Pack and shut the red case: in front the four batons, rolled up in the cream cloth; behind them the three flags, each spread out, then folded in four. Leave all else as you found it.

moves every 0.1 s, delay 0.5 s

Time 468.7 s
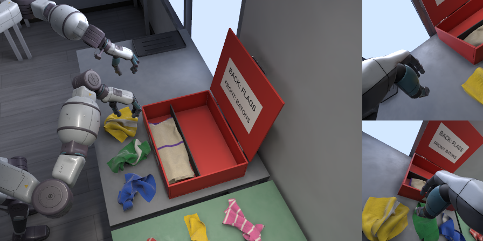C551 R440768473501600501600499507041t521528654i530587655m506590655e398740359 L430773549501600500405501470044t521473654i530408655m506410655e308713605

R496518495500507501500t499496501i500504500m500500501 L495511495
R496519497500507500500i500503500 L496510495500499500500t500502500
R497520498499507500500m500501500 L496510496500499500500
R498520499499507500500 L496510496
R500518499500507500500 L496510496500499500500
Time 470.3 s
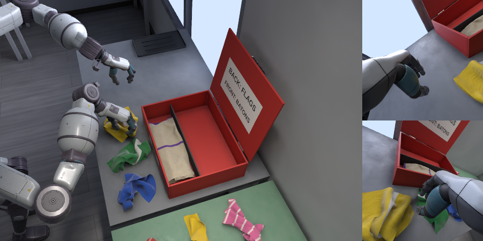C551 R435787469500600500598500482036t521530653i530586654m506587654e395750360 L426784544500600500406500467040t521472653i529412655m506411654e308719605

R491501496504489491500t500503499i500499500m500499500
R490502496505488492500t501511497i500493498m500496499
R490503496505488492500t500500501i500499500m500499500
R491503496505488492500t500503500i500498500m500498500e485496472
R491504497504488491500t499495501i500503501m500501500
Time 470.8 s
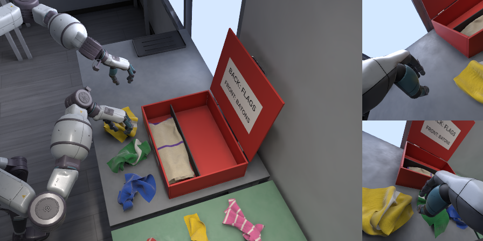C551 R432787467512599505599488497025t521536653i530582654m506581654e390749349 L426784544500600500406500467040t521472653i529412655m506411654e308719605

R491505497504488491500i500501500m500501500
R492507497505489492500i500501501
R493507497505489492500
R493508498505488492500
R494508498504488491500
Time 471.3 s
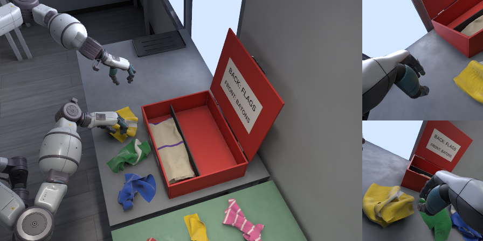C551 R428788466524596516595474516017t522541653i530578654m506578654e383748336 L426784544500600500406500467040t521472653i529412655m506411654e308719605

R495508498504488491500
R495509499505488492500
R496509499505488492500e485498483
R497509499505488492500e486498485 Le501496500
R498510499504488491500e486500487
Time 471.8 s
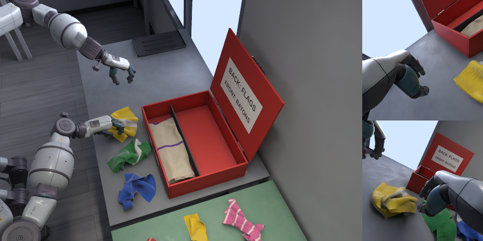C551 R424791465533590528585458532022t521537653i530579655m506579654e374749325 L426784544500600500406500467040t521472653i529412655m506411654e308719605

R498510499504489491500
R498510499505489492500
R499510499505488492500
R500510499505488491500
R500510499504488491500
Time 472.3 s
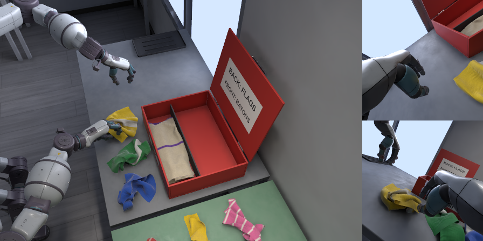C551 R423795466539582542570444545022t521537653i530579655m506579654e367748317 L426784544500600500406500467040t521472653i529412655m506411654e309718605

R500510500504489492500
R501509500504489492500e481524499
R500508501504490493500e475533502
R501507499503493495500e476531503
R501505499501497497500
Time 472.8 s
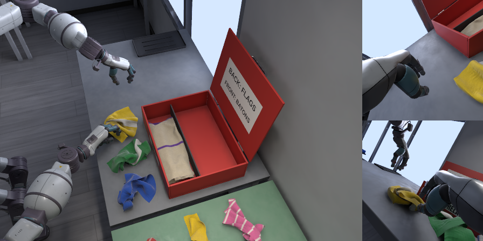C551 R422799466541572555550431552022t521537653i530579655m506579654e359753313 L426784544500600500406500467040t521472653i529412655m506411654e309718605

hold
hold
hold
R501500502
R503500503
